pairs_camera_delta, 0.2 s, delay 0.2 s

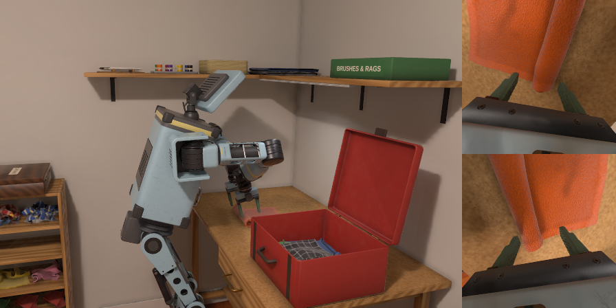R 98 295 2014, 21 95 25, 94 -26 20, 80. L 46 260 2183, 19 95 25, -94 25 -22, 80. Base. Camera 767, 2 -98 -21

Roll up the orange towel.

R: position x=-7 y=+13 z=+1 rotation rx=+3.5 ry=+2.6 rz=-12.1 grip=+3 | L: position x=-7 y=+13 z=+1 rotation rx=+3.4 ry=+2.5 rz=-11.7 grip=+3 | base forward=+0 left=+0 turn_left=+0.0
